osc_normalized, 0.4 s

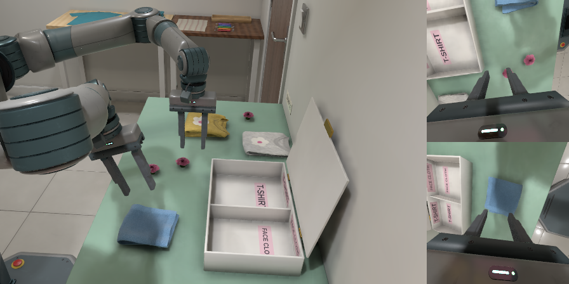R 499 -36 115, 34 0 -94, -94 0 -34, 60. L 620 174 120, 0 1 -100, -100 0 0, 50. Base. Camera 694 -760 723, -1 84 -54, 100 4 4

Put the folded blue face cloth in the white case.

[-0.001, 0.010, 0.001, 0.000, 0.000, 0.000, 0.06, -0.001, 0.010, -0.001, 0.000, 0.000, 0.000, 0.22, 0.359, 0.361, -0.009]
